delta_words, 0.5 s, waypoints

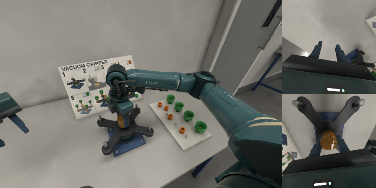R -77 373 311, 0 100 0, 60 0 -80, 49. L -383 297 189, 0 100 0, 58 0 81, 44. Base. Camera 500, 0 60 80, 100 0 0

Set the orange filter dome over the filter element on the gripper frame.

R down 1 ccw 12 open 13 L right 0 tipaway 0 B500500500
